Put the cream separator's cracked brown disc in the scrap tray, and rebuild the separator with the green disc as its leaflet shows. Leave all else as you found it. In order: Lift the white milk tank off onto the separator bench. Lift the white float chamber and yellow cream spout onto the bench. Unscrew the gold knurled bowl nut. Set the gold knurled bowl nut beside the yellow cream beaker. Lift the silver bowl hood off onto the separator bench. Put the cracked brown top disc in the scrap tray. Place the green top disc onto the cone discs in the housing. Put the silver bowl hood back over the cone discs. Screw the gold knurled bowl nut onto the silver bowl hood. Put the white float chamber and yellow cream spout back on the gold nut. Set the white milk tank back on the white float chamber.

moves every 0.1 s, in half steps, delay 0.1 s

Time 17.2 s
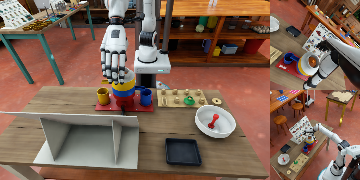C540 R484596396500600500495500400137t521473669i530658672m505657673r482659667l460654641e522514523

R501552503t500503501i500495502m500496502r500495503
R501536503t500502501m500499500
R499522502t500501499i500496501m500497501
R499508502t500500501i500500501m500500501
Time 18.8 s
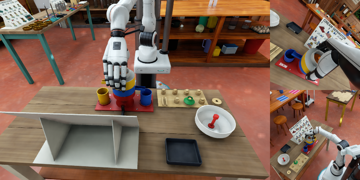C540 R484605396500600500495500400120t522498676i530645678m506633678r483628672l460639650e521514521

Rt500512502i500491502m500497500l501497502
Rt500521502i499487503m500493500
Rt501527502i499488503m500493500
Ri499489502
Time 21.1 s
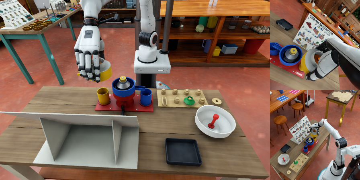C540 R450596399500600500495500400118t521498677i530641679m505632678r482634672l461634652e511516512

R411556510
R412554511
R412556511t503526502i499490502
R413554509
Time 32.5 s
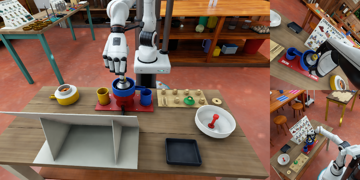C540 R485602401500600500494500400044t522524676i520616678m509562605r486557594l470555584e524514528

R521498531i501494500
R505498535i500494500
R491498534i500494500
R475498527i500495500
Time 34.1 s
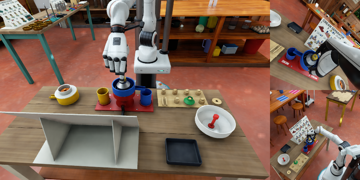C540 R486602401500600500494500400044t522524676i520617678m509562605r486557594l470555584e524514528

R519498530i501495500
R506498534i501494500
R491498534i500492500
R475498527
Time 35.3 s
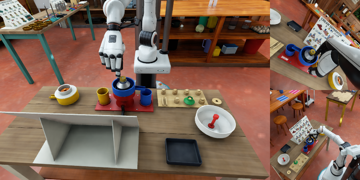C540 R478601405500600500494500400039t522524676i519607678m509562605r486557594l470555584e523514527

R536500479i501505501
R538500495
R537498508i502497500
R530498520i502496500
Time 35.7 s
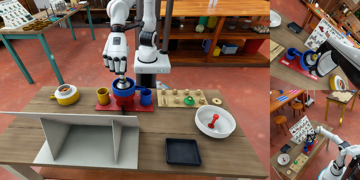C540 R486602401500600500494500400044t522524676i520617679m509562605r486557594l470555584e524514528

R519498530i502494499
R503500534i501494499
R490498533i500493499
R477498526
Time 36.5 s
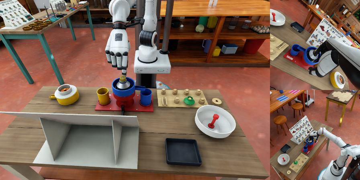C540 R483601411500600500495500400038t522524676i523603677m509562605r486557594l470555584e527514533

R476500470i497508501
R492500463i498510501
R508502463i499511501
R525502470i500510500
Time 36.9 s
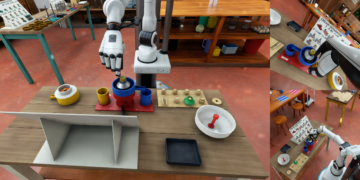C540 R478601405500600500494500400039t522524676i519607678m509562605r486557594l470555584e523514527

R534498478i501505500
R525498489i502500500
Ri502497500
Ri502496500
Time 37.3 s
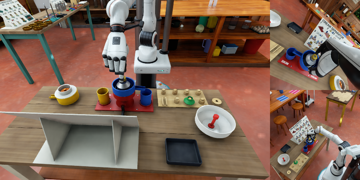C540 R484601401500600501494500400044t522524676i520615678m509562605r486557594l470555584e523514526

R499498502i501496500
R501498503i501495500
R515498506
R528500512i501494500
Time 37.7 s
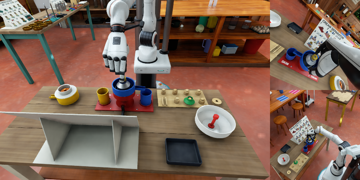C540 R484601401500600500494500400043t522524676i521614678m509562605r486557594l470555584e523514527

R529500522i501492500
R521500531i500491500
R506498536
R490500536i499493499
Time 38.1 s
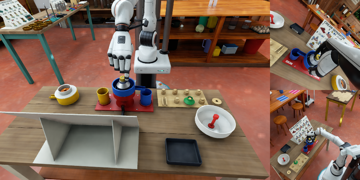C540 R489601405500600500495500400041t522524676i522610679m509562605r486557594l470555584e526514533

R475498530
R465498519i499499499
R462500505i499502500
R463500492i498504500
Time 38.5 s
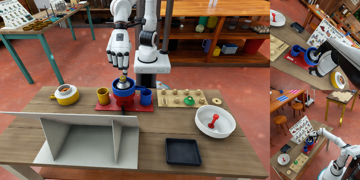C540 R484601411500600499495499400038t522524676i522603677m509562605r486557594l470555584e527514534

R468500479i498506501
R476500470i498509501
R494502466i499511501
R510502464i499511501
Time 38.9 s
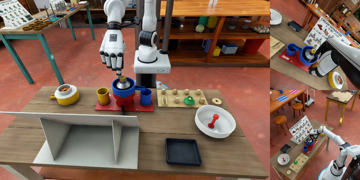C540 R478601407500600500494500400038t522524676i521604678m509562605r486557594l470555584e524514528

R525500470i500509501
R537500480i501505500
R540498496i502500500
R537498508i501497500
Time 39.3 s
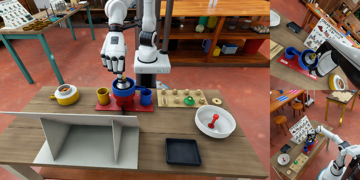C540 R484601401500600501494501400044t522524676i520616678m509562605r486557594l470555584e523514527

R530498520i501495500
R520500528i501494500
R505500535i501494500
R490498536i500493499
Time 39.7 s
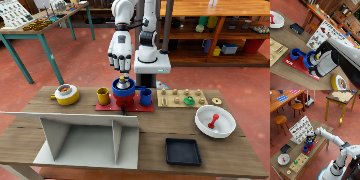C540 R489601406500600500495500400043t522524676i522613678m509562605r486557594l470555584e526514533

R476498528
R465498519i498496499
R457498505
R458498492
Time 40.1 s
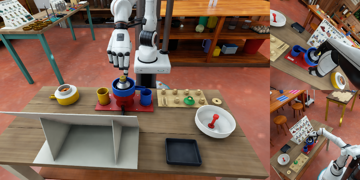C540 R486601411500600500495500400039t522524676i523605677m509562605r486557594l470555584e527515535

R466502480i498505501
R476502470i498508501
R493502465i498511502
R508502463i499512502
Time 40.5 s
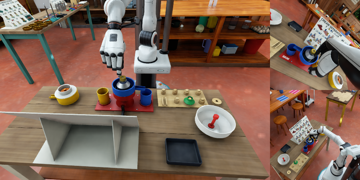C540 R478601407500600500494500400037t522524676i521602677m509562605r486557594l470555584e524514528

R525502470i500511501
R536500479i501506500
R538498495i501500500
R537498508i501497500
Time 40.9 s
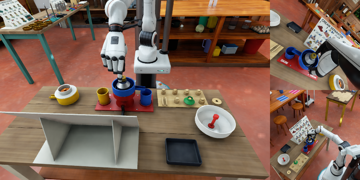C540 R483601401500600501494501400044t522524676i520616679m509562605r486557594l470555584e523514527

R530498520i501496500
R520498528i501494499
R505498535i501493499
R490498536i500493499
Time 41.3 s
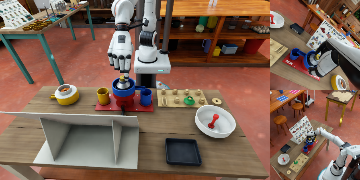C540 R489601405500600500495500400043t522524676i522614678m509562605r486557594l470555584e526514533

R476498528i500495500
R464500518
R456500507i498499500
R458498492i497503500
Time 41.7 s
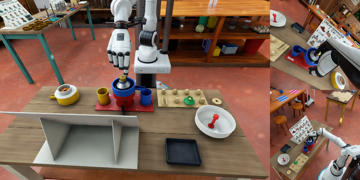C540 R485601411500600500495500400038t522524676i523604678m509562605r486557594l470555584e527514534

R467500478i497505500
R474500469i498508501
R493502465i498510501
R510502464i499512501
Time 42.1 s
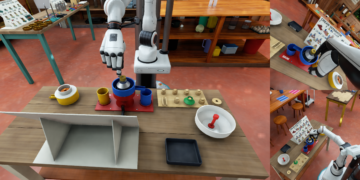C540 R478600407500600500495500400038t522524676i521603677m509562605r486557594l470555584e524514528

R525502470i500510501
R536500479
R538498495i502500500
R537498508i502497500
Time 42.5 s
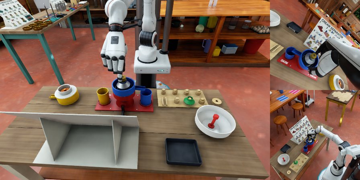C540 R484601401500600501494501400044t522524676i520616679m509562605r486557594l470555584e523514527

R529498522i501496500
R518498529i501494500
R506498534i501493499
R491500534i500492499
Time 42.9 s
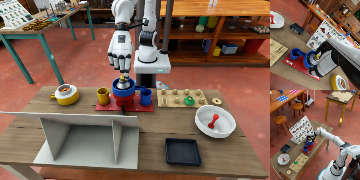C540 R489601406500600500495500400044t522524676i522615679m509562605r486557594l470555584e526514533

R476500528
R464498518i499497500
R457500505i498500500
R458500492i498503500
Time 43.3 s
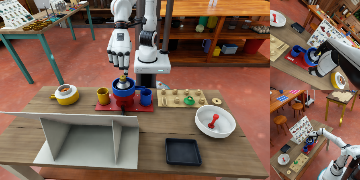C540 R484601411500600500495500400038t522524676i523604677m509562605r486557594l470555584e527514534

R468500479i498506501
R478500471i498508501
R494502466i499509501
R510502464i499509500
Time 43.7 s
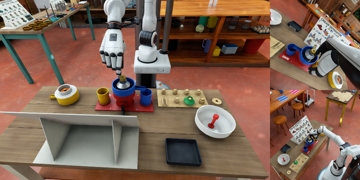C540 R478600407500600500494500400039t522524676i520606678m509562605r486557594l470555584e524514528

R525500470
R531500479i501501500
R523498481
R510496476i502496501
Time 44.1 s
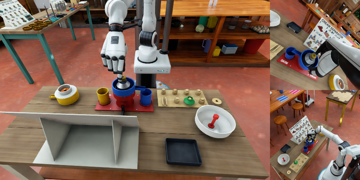C540 R482601401500600501494501400043t522524676i520615678m509562605r486557594l470555584e523514526

R499496474i501496500
R499498478
R499498486
R500500493i500499500
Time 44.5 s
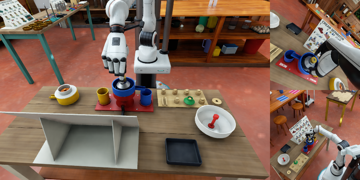C540 R483600396500600501495501400041t522524676i521610678m509562605r486557594l470555584e521514521

R499498497
hold
hold
hold
Rt500505500i500495500
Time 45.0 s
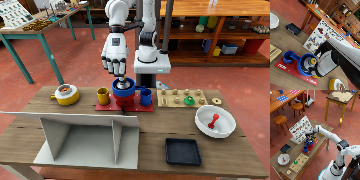C540 R483600395500600500495500400041t522524676i521610678m509562605r486557594l470555584e521514521

Rt500511500i500489500
Rt500512500i500488500
Rt500511500i500488500
Rt499510500i500488500
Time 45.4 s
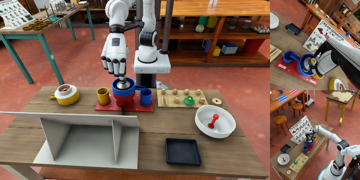C540 R483600395500600500495500400023t522536677i522597678m509562605r486557594l470555584e521514521

Rt499510500i500488500
Rt500509500i501487500
Rt501500500i500497499
Rt501503498i501495497m500500498r500500498l500501499
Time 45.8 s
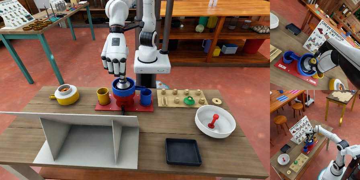C540 R483600395500600500495500400014t521541678i522589680m509562605r486557594l470555584e521514521

Rt501508497i501492496m500500495r500500496l500500496
Rt501510497i501491497r500500496l501500496
Rt501510498i501491498m500500495r500500496l501501496
Rm500500496r500500496l501501496
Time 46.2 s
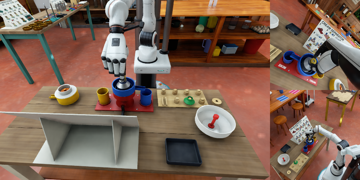C540 R483601395500600500495500400013t521541676i522589678m509562600r486557589l470556580e521514521

Rm500500496r500500496
Rm500500496r500501496l500501497
R502494501m500500496r500501496l500501497
R502486501m500500496r500501496l500501497
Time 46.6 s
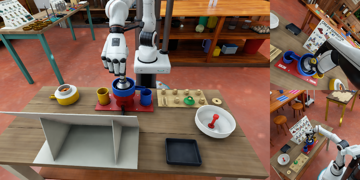C540 R483600395500600500495500400013t521541676i522589678m509562595r486558584l470557576e521514521

R499472502m500500496r499501496l500501497
R496456500m500500496
R485456498
R468472495m500502498r500502499l500501499
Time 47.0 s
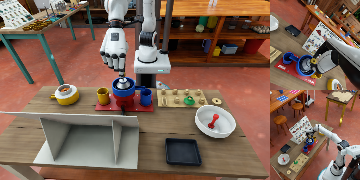C540 R482592394500600500495500400013t521541676i522589678m509562590r486558581l469558573e521514522

R451496492
R433520488
R421538484r499502499
R417552483
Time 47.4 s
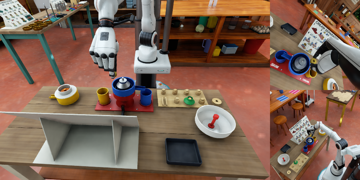C540 R468596392500600501495501400014t521541676i522589678m509564589r486560580l469559572e516516514

R416558485
R416562485
R416562485
R418566486
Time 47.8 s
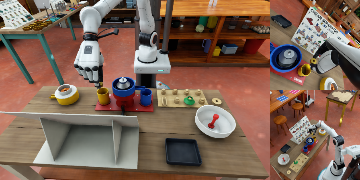C540 R449610388501600501495501400014t521541676i522589678m509564589r485561579l469559572e505520502

R427572487
R439580489
R451586492
R466582494
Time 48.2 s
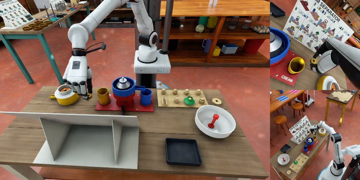C540 R435627386501600501495501400014t521541676i522589678m509564589r485561579l469559572e494527493

R479570497
R491556499
R500538500
R502524501
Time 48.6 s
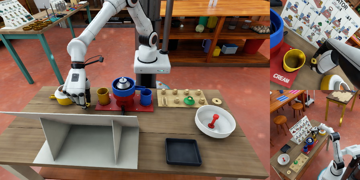C540 R432641385500600501495501400014t521541676i522589678m509564589r485561579l469559572e490531488

R502510501497500501500
hold
hold
hold
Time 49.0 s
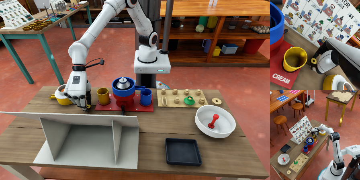C540 R432642385500600500495500400014t521541676i522589678m509564589r485561579l469559572e490531488

R502500501
R502504501
R502508501
R501498503
hold
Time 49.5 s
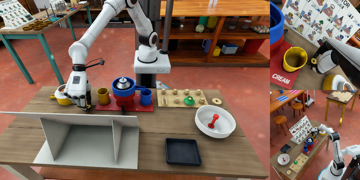C540 R432642385500600500495500400014t521541676i522589678m509564589r485561579l469559572e490531488

R502498501
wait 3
Rt501505499i500495499
R501496503t500501500i500499500
Rt500499500i500501500
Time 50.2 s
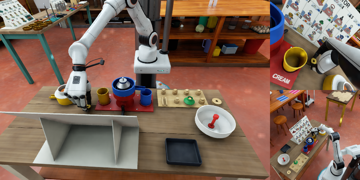C540 R432642385500600500495500400015t521541677i522590678m509564589r485561579l469559572e490531488

R502492501t500498500i500501500
R502482501t500498500i500502500
R502468501t500498500i500503500
R507444504t500493500i500509500m500500503r500499502l500499502
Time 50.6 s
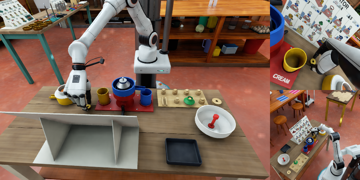C540 R432639385500600500495500400019t521538677i522592678m509564589r485561579l469559572e491530489

R516422505t501491500i500511500m500498509r500497509l501497507
R531408507m500499506r500498506l501498505
R549406511m500498511r501496506l502497505
R567414516m500499508r501498505l501498504
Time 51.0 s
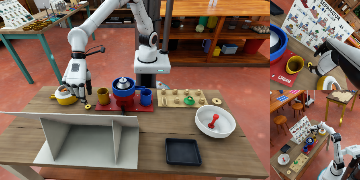C540 R439620386500600499494499400032t522530677i522603678m509562598r486558587l469556578e498524496

R578424518m500499507r500498505l501498504
R587430519
R588434520r500501502l501500502
R593436520m500500501r500501502
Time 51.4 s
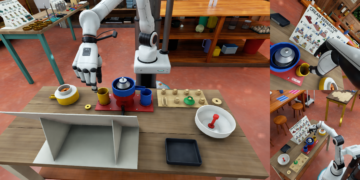C540 R456605390499600499494499400032t522529677i522603678m509561605r486556592l470554582e510517508

R593438520r500501502l500501502
R587444519
R579454516
R566472514
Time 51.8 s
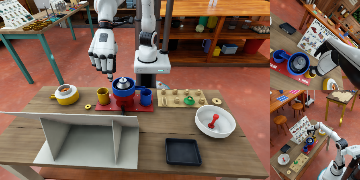C540 R475593393499600499494499400032t522529677i522603678m509561605r486557594l470555584e519515519

R556490512
R534520509
R518546506
R506558501
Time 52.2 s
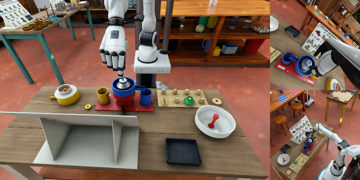C540 R483596395500600499495499400032t522529677i522603678m509561605r486557594l470555584e521514522

R502554501
R499540502
R499524502500500500500
hold
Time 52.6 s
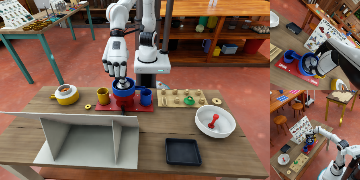C540 R483605395500600500495500400032t522529677i522603678m509561605r486557594l470555584e520515520

R502502501
hold
hold
R499498502t500503500i500496500
Rt500509500i500491500
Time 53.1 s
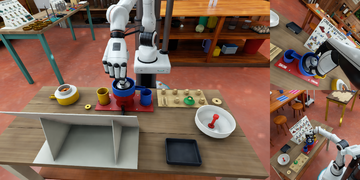C540 R484606395500600500495500400032t522529677i522603678m509561605r486557594l470555584e520515520

Rt500512500i500487500
Rt500511500i500487500
Ri501486500
Rt500502499i500496498
